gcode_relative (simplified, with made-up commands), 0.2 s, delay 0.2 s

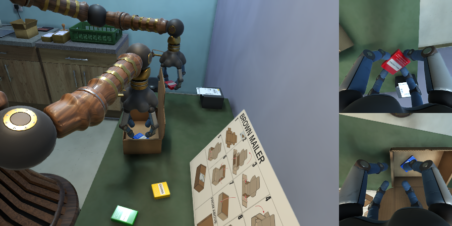R 645 -107 920, 0 0 -100, 73 68 0, 64, tips 0 -42 179, 42 0 178, 0 42 178, -42 0 179. L 820 274 920, 0 0 -100, -42 91 0, 69, tips 0 44 178, 32 0 178, 0 -45 178, -33 0 178. Base. Camera 631 -798 1453, 15 82 -55, 99 -13 6

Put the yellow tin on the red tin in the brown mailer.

T1 G91 G1 X-4.6 Y-44.4 Z0.0 A0.0 B0.0 C0.0 S65.8
T1 M100 (ring) -0.3 0.0 -1.1
T2 G91 G1 X-47.2 Y0.2 Z-0.3 A-0.1 B0.1 C4.2 S54.8
